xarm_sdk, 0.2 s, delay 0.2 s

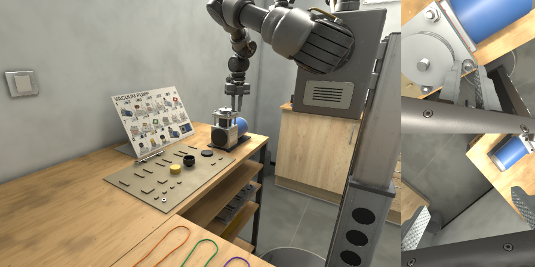R 337 -302 532, 0 0 -100, 53 85 1, 110. L 434 -79 192, 0 0 -100, -74 -68 0, 19. Base. Camera -8 886 444, 53 -78 -34, -83 -56 0
right.set_servo_cartesian([337.4, -302.0, 532.1, 179.7, 0.1, 148.1])
right.set_gripper_position(850)
left.set_servo_cartesian([434.0, -78.8, 192.3, 179.9, -0.1, -47.5])
left.set_gripper_position(144)
base.move(0.0, 0.0, 0.0)

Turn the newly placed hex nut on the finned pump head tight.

right.set_servo_cartesian([337.7, -302.4, 531.9, 179.7, 0.1, 148.1])
left.set_servo_cartesian([431.4, -80.7, 198.6, 180.0, 0.0, -9.3])
left.set_gripper_position(211)
